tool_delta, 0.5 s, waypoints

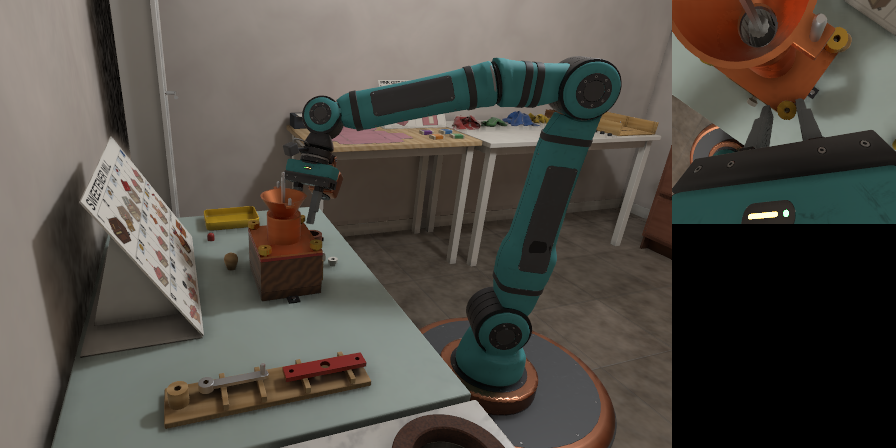R -59 390 948, -18 91 -38, -91 0 42, 33. Base. Camera 506, 2 39 92, 100 -4 0

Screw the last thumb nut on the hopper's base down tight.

R483474492500500500499 B500500500
